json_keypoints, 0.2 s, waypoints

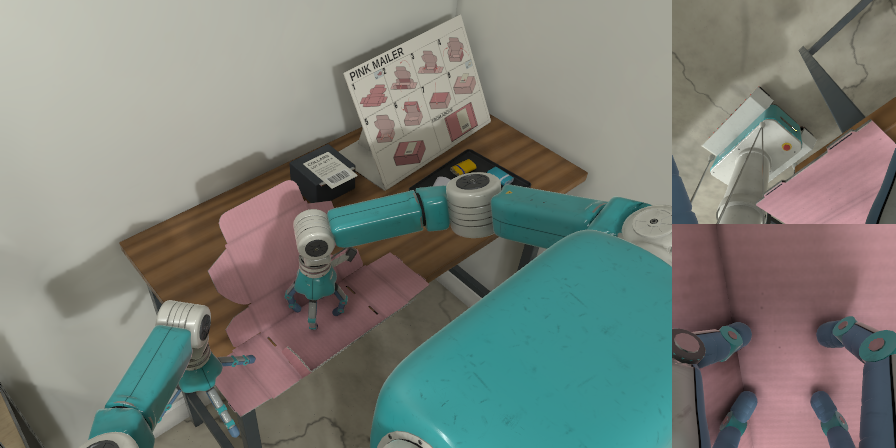R 503 -16 815, 0 0 -100, -68 73 0, 63, tips 0 -38 123, 38 0 123, 0 38 123, -38 0 123. L 476 264 818, -1 0 -100, 100 0 -1, 126, tips 0 103 101, 104 0 100, 0 -104 100, -104 0 101. Base. Camera -144 467 1841, 55 -46 -70, -64 -77 -1
{"right": {"points": [503.5, -16.1, 935.2, 531.7, -45.8, 815.0, 475.2, 14.4, 815.3], "thumb": [0.0, -38.0, 123.2], "index": [38.0, 0.0, 123.0], "middle": [0.0, 37.9, 123.0], "ring": [-38.0, 0.0, 123.0]}, "left": {"points": [477.2, 263.7, 938.3, 549.5, 263.6, 817.9, 403.4, 264.1, 818.7], "thumb": [0.0, 103.2, 101.0], "index": [103.9, 0.0, 100.4], "middle": [0.0, -104.0, 100.3], "ring": [-103.7, 0.0, 100.7]}, "base": [0.0, 0.0, 0.000]}

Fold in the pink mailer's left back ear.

{"right": {"points": [501.5, -18.2, 925.0, 529.7, -47.3, 804.7, 473.5, 13.0, 805.2], "thumb": [0.0, -38.2, 123.2], "index": [42.0, 0.0, 125.0], "middle": [0.0, 37.5, 123.0], "ring": [-37.8, 0.0, 123.6]}, "left": {"points": [507.2, 286.9, 934.9, 579.7, 287.0, 814.5, 433.6, 287.3, 815.2], "thumb": [0.0, 104.9, 98.5], "index": [105.1, 0.0, 98.7], "middle": [0.0, -106.1, 98.1], "ring": [-105.8, 0.0, 98.1]}}
